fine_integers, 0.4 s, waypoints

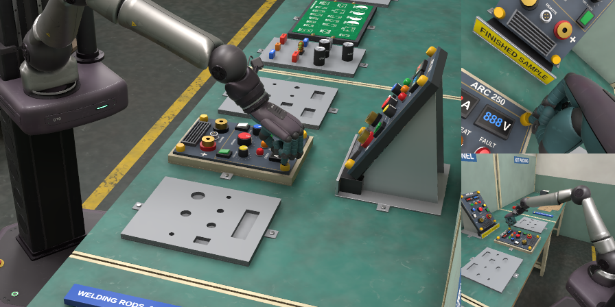R 688 248 50, 2 2 -100, 80 60 3, 0, tips 21 43 80, 18 45 123, 6 44 74, -10 40 66, -22 39 59. Base. Camera 1744 -600 870, -71 48 -51, 56 83 0
68756,24811,5002,14002,27980,381,0,2117,4340,8047,1766,4516,12348,575,4368,7432,-1014,4031,6630,-2222,3891,5946,0,0,0

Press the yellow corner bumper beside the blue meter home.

65773,25889,5600,14004,28100,-18,0,2064,4389,7990,1651,5196,12581,573,4369,7425,-1017,3961,6609,-2218,3892,5937,-3,-8,-1
